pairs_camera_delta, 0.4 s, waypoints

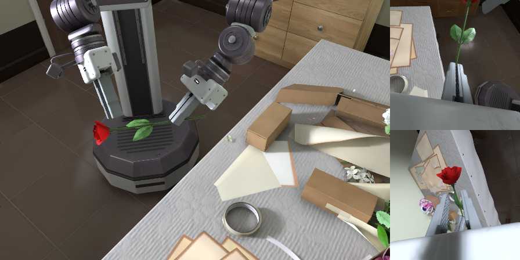R -167 -25 693, 31 94 17, -48 0 88, 26. L -53 -14 759, -64 75 19, -46 -57 68, 2. Camera 704, -1 -70 -71

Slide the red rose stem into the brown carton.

R: position x=+12 y=+40 z=+7 rotation rx=-0.7 ry=-0.2 rz=+0.0 | L: position x=-1 y=-1 z=+0 rotation rx=+0.1 ry=+0.0 rz=+0.1 grip=-2
